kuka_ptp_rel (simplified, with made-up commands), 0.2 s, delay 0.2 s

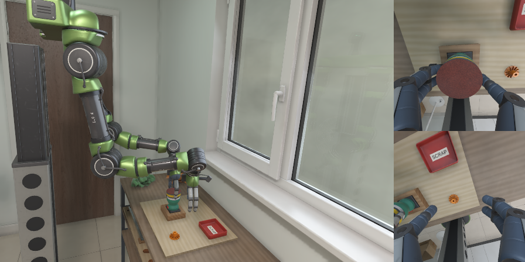R joints 21 4 96 40 -100 93, 485 -303 974, 0 0 -100, -29 -96 0, 84, tips 0 -51 145, 12 50 147, -12 50 147. L joints -27 17 68 39 -76 100, 502 -66 909, -1 2 -100, -18 -98 -2, 67, tips 0 43 145, 12 -40 147, -12 -41 147. Torso joints 806. Base. Camera 19 -1214 1526, 45 87 -22, 89 -45 6

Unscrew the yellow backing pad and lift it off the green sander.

R: PTP_REL {A1 0.00, A2 0.03, A3 -0.06, A4 0.00, A5 0.01, A6 -0.01}
R: GRIP(84.1)
L: PTP_REL {A1 -0.21, A2 -0.21, A3 0.28, A4 -0.84, A5 0.80, A6 1.69}
L: GRIP(52.2)
